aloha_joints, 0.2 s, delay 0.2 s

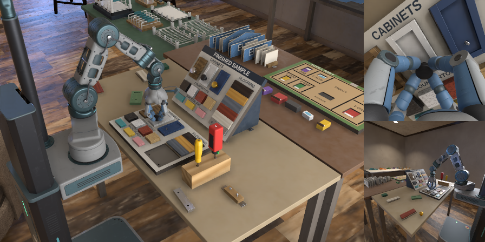R joints -67 72 22 120 0 38 164, 460 123 53, 0 0 -100, -98 -19 0, 24, tips 0 -22 156, 22 0 156, 0 21 157, -22 0 156. Torso joints 575. Base. Camera -379 -1206 1137, 49 66 -58, 80 -60 -1
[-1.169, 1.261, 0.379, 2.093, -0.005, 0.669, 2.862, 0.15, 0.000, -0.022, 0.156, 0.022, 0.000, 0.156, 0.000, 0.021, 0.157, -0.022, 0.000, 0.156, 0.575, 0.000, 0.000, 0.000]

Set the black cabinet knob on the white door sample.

[-1.281, 1.391, 0.430, 2.010, -0.005, 0.701, 3.011, 0.06, 0.000, -0.012, 0.152, 0.005, -0.003, 0.148, -0.001, 0.002, 0.147, -0.004, -0.003, 0.147, 0.576, 0.000, 0.000, 0.000]
